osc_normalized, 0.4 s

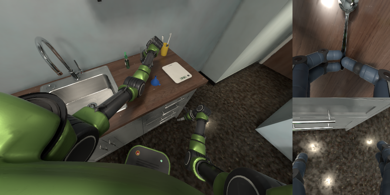R 550 -229 645, 39 6 -92, 68 -69 25, 126, tips 0 -75 146, 12 74 147, -12 74 147. L 760 208 933, -10 2 -99, 43 90 -2, 0, tips 0 9 129, 12 -7 131, -12 -7 131. Camera 103 19 1509, 53 15 -84, 28 -96 0

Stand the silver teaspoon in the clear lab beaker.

[0.000, 0.000, 0.000, 0.000, 0.000, 0.000, -1.00, 0.000, 0.000, 0.000, 0.000, 0.000, 0.000, 0.000, 0.000, 0.000, 0.078, 0.012, 0.248, -0.027, -0.423, 0.133, 1.00, 0.000, 0.000, 0.000, 0.000, 0.000, 0.000, 0.000, 0.000, 0.000]
